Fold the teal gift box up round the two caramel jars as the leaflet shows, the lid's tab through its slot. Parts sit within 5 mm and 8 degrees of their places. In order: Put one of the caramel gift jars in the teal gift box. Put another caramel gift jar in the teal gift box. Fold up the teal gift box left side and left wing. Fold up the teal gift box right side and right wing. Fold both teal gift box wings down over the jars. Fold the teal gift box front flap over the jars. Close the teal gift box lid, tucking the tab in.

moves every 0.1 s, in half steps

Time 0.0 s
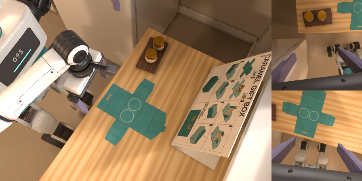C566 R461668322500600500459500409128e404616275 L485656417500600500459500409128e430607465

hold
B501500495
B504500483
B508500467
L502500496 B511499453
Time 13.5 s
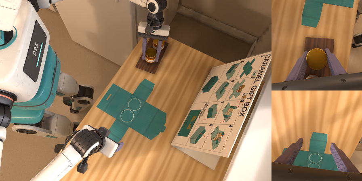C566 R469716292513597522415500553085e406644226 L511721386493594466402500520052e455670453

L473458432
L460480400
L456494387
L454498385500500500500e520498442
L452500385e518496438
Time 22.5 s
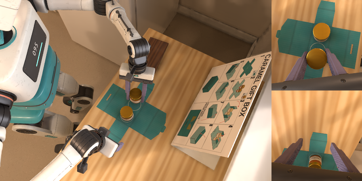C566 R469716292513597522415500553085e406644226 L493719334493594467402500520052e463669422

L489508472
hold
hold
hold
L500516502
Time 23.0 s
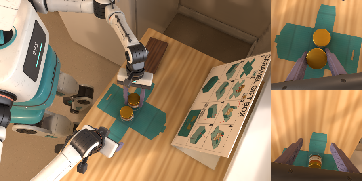C566 R469716292513597522415500553085e406644226 L491720330493594467402500520052e463669419

L500530502
L500526502
L502516500500500500520
L500508500
hold
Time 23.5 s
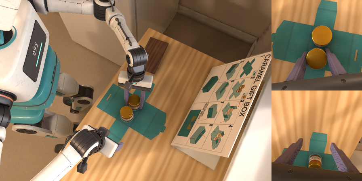C566 R469715292513597522415500553085e406644226 L491726331493594466402500520052e462672419

hold
hold
hold
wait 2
R504524513489500507500 L507500527508510497500
R507548527480500512500 L515500554517520492513
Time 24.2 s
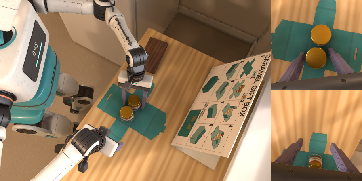C566 R469718293511598519415500553085e409643228 L492726333493595469403500524072e462672420

R508556533476500515500e599464559 L537502575526530489500
R508552531476500515500e594468565 L552506583532538488500
R506540519485500508500e561488544 L553508573530534488500
R501526508e522502515 L545510554521526491500
R500512502 L526512530513516494500
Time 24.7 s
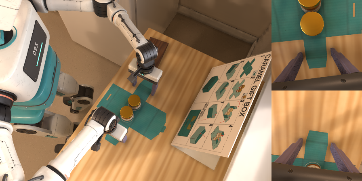C566 R471730300502600502415500553085e429637240 L504728352497600494414500551085e463665418

R500506500502500500481 L509514509506506497481
L502512502
hold
hold
hold
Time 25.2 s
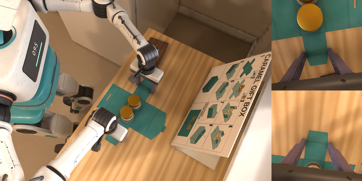C566 R471730300501600503415500553068e429637240 L505729354498600497415500553068e463665417

hold
hold
hold
R498496502502498498500 L500496500494498503500
R500486502506498497500 L500486500489498507500
R503476504509500495500 L498476498485498510500
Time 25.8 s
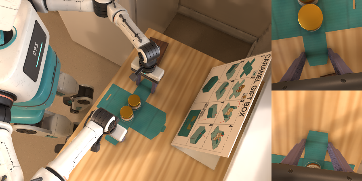C566 R471729300503600505415500552068e427637239 L505728354496600493415500553068e463666419

R505470507511500493500 L497470494480500512500
R509466511513500490500 L493470489478500513500
R510464515515500490500 L490466485474500517500
R515464522517500490500 L487466478471500518500
R519466527515500490500 L483470474471500518500e498506512
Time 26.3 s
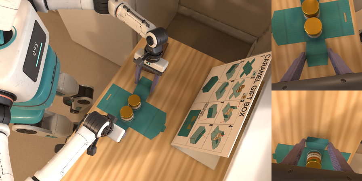C566 R473719303511598518415500553068e420638234 L503719350482594471415500553068e463667423

R520472533509500493500 L480472469469500518500
R522480535 L480478467469500520500
R522488535e531480526 L480484469471500518500
R520494533e529482526 L482490469474500517500
R517500528e524492519 L483494474478500513500
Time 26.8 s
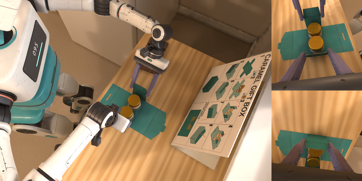C566 R479714312513597522415500553068e426635239 L497714342467578447415500553068e462672425

R513502522e518492516 L487498478483500510500
R507502511e509498507 L494498487
Re502500500 L499498496496500501500
R500500500
L500500500
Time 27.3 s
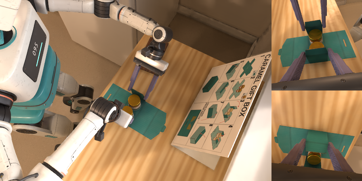C566 R481714316513597522415500553068e429634241 L496713339463572441415500553068e461675425

R500500500500500500510
R500500500
hold
hold
hold
hold
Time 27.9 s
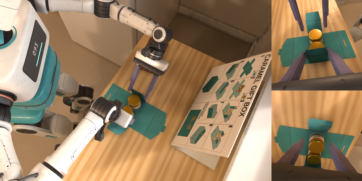C566 R481714316513597522415500553078e429634241 L496713339463572441415500553068e461675425

R498496498
R493476489
R488458480500496498478
R487464478499474494500
R489480476494452487500
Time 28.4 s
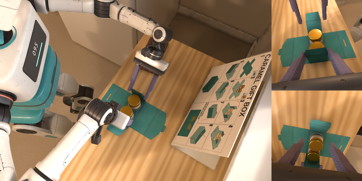C566 R479708312514596523411502545078e424634238 L496713339463572441415500553068e461675425

R489492474490436481500
R489498474491426479500e469516476
R487500474491424479500e467516478
R487498474489422478500
R487498472489422476500
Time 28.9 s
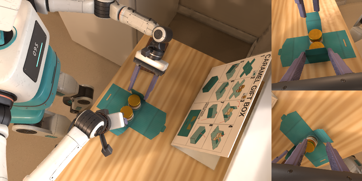C566 R476706305517595525405523478056e415639231 L496713339463572441415500553068e462676425

R487500474489422476500
R487502476489422478500
R491504479491426479500e475514489
R495520489494446485500e485510492
R502536500495472491500
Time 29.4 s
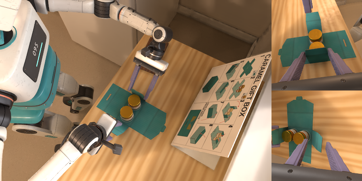C566 R473708299518594530446535423056e407645227 L496713339463572441415500553068e461675425

R507548509496488498500
R508550513498496500460
R507532511500500500460
R501510504500502500460
hold
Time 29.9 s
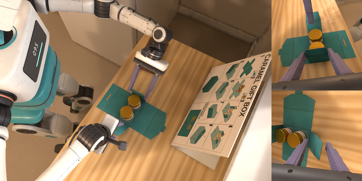C566 R475718301517594529451534420049e411646228 L496713339463572441415500553068e461675425

R500500500500500498460
R500500500500500498480
hold
R500500500500500502497
hold
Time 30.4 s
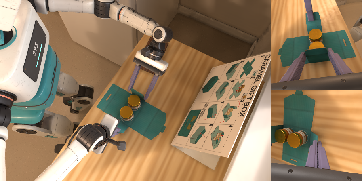C566 R475718301518594529451534420001e411646228 L496713339463572441415500553068e461675425

R500500500500500500507 L500498500500500500500
hold
L500500500
hold
R498502498489500507500
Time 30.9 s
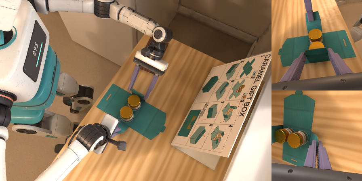C566 R475718301518594529451534420005e411646228 L496713339463572441415500553068e461675425

R499504496478500515500
R499506496469500520497
R497510496463500523500
R497512496458500525500e587456576
R497512496458500525500e584464585
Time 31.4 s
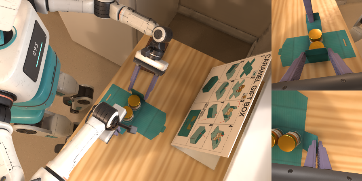C566 R474720300499600499447498415005e431637242 L496713339463572441415500553068e461675425

R497512496460500525500e576478586
R497512496463500523506
R498512498469498518500
R498510500478498513500
R500506500489500507500
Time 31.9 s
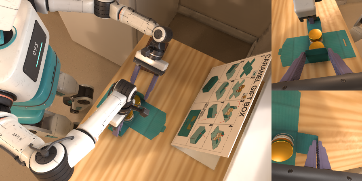C566 R473722299479592467452461421005e447634263 L496713339464572441415500553068e461675425

hold
hold
hold
hold
R502494498522500485519
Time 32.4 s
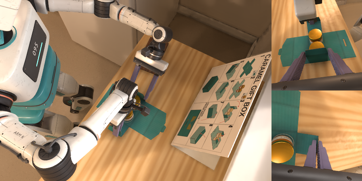C566 R473722299479591466452460422005e448635264 L496713339463572441415500553068e461675425

R504486499544500471539
R508474503552500468500
R513468512550500470540
R514468514540500475540
R514474514529500482540
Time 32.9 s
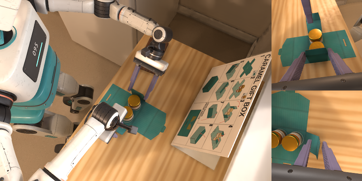C566 R476716301505600508448509415043e426638237 L496713339463572441415500553068e461675425

R517486522515500490540e487500492
R522498533504500499540
R523504537500500500540
R522504535500500500540
R522492535500500500540
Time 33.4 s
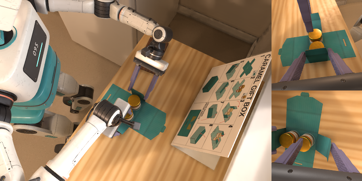C566 R481715308509599514449517416084e429637241 L496713339463572441415500553068e461676425

R525478540502500500540
R525476540504500499540
R523478537507500495535
R523480537509500493500
R523484537509500495500
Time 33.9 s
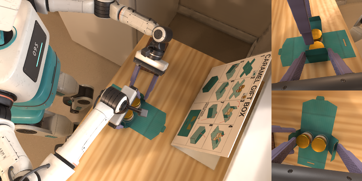C566 R487709319511598518449521417125e435635247 L496713339463572441415500553068e461676425

R522492535504500497500e517492522
R518498531e519490525
R512504520496500503500
R505510505489500507500
R502512498485500508500
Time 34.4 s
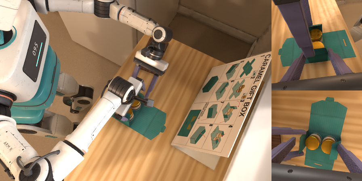C566 R492709326510598517449519416128e441633255 L496713339463572441415500553068e461675425

R501510494485500508500
R501510494487500508500
R501508494489500507479
hold
hold
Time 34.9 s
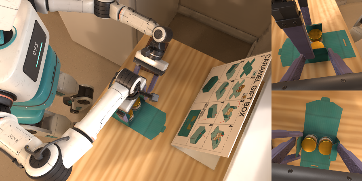C566 R492711325503600506448507415128e445632262 L496713339463572441415500553068e461675425

hold
hold
hold
R500502498500500500494
R499506496498500502500
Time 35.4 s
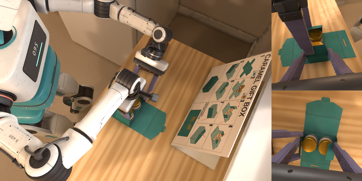C566 R492711325504600506448507415101e445632261 L495713339463572441415500553068e461675425

R497510494494500503500
R497512496491500505500
R496512498491500505500
R498510498
R498506500498500502500 L500498500500500500512
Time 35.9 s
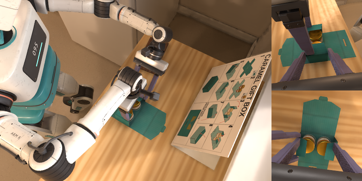C566 R492713324501600500448501415101e447632264 L496713339463572441415500553068e461675425

hold
hold
hold
L500500500
R500502500
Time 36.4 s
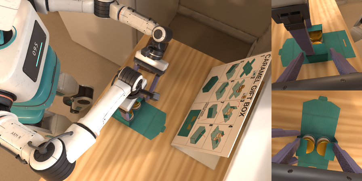C566 R492713324500600500448500415101e447632265 L496713339464572441415500553080e461675425

L502498502
L510480517
L518464533502496500490
L510466546504482501500
L495478552506466501500
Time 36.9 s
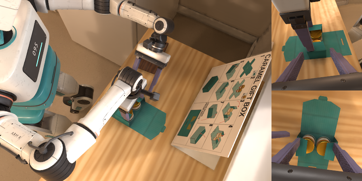C566 R492713324500600500448500415101e447632265 L498707345467573440412499547080e461673430

L479498550508454503500
L466512542508448503500e457520613
L459520539510442503500e450510608
L452526542511434506500
L448530532511428506488
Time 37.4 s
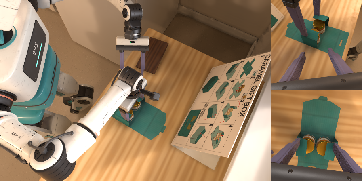C566 R492713324500600500448500415101e447632265 L489711358501578438400496494070e449677461

L449534507511428506500
L451534486511432506500e506512489
L453536472511432506500e529522447
L454538466512430504500
R500502500 L458534466512434504500
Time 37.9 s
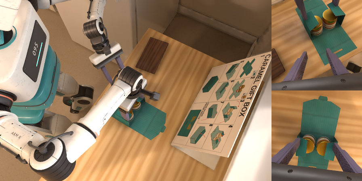C566 R492713324500600500448500415101e447632265 L475721354534585459426497433058e451681455

L463528471508444503500
L478516483504466501500
L493506495502488500500
hold
hold
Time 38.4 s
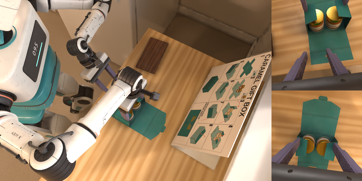C566 R492713324500600500448500415101e447632265 L470725350543586474447500415058e456684440

L500500500500500500500
hold
R500502500500500500503
L500510498
L498520498
L498518498
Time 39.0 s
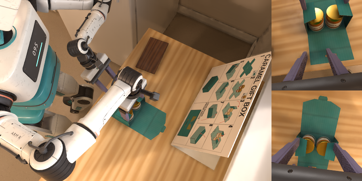C566 R492713324500600500448500415104e447633265 L470727350543586474447500415058e456685440

L500512498
hold
L500504500
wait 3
L500504500500500502488
hold
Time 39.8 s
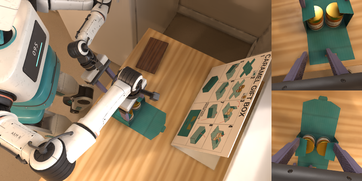C566 R492713324500600500448500415104e447633265 L470728350543586473447500415058e456686440

hold
hold
L500504500
hold
L500502500
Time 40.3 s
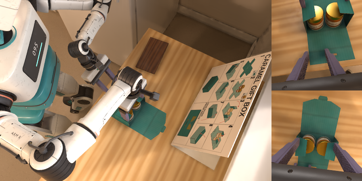C566 R492713324500600500448500415104e447633265 L470728350543586473447500415049e456686440

L500496502502500500496
L502488500502500502500
L504480501505500507500
L506474499509500511500
L509470495510500515500
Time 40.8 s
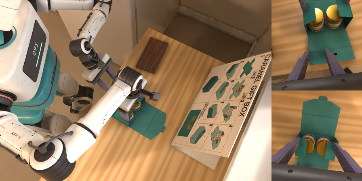C566 R492713324500600500448500415104e447633265 L471724350537590477447500415049e457683437

L511466493510500515500
L513468492508500513500
L515472490508500513500
L516474488507500509500e511468475
L513480492503500504500e509464491
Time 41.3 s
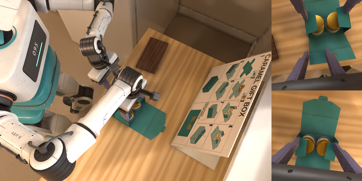C566 R492713324500600500448500415104e447632265 L474716348524596485447500415049e461675429

L507490495
hold
hold
hold
hold
